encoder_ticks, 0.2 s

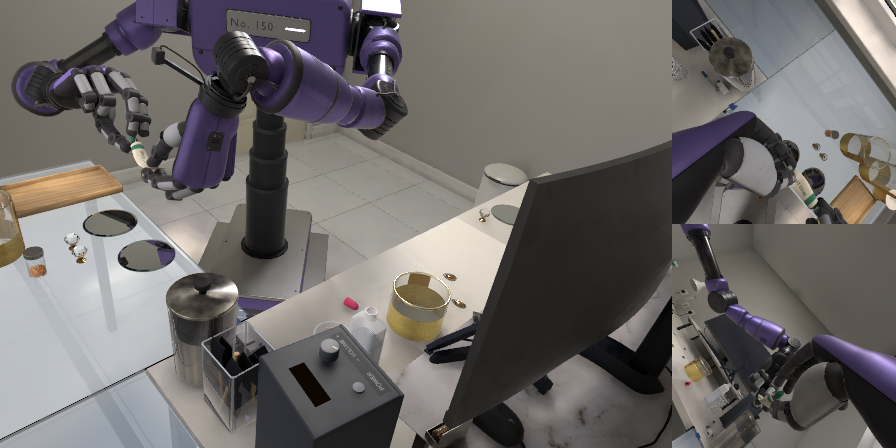R joints 24 54 -17 122 115 -22 -69, 733 -226 312, 65 60 -46, 5 57 82, 28, tips 26 55 217, 42 109 219, 11 109 219, -17 70 115, -37 69 104. L joints 84 3 -53 60 81 -97 93, 817 -141 281, -51 -69 -51, -54 -20 82, 0, tips 26 -69 217, 42 -93 219, 11 -93 218, -18 -75 98, -39 -73 89. Torso joints 376. Camera 1797 235 806, -85 3 -53, -4 99 11
2323,2659,1854,3439,3359,1793,1265,28,26,55,217,42,109,219,11,109,219,-17,70,115,-37,69,104,3007,2077,1441,2729,2966,947,3110,0,26,-69,217,42,-93,219,11,-93,218,-18,-75,98,-39,-73,89,376

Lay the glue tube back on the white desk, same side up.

2323,2659,1854,3439,3360,1792,1265,26,26,56,217,42,107,219,11,106,219,-17,70,115,-37,69,104,3007,2077,1441,2728,2967,947,3109,0,29,-93,208,39,-84,215,11,-85,215,-18,-75,98,-38,-73,89,376
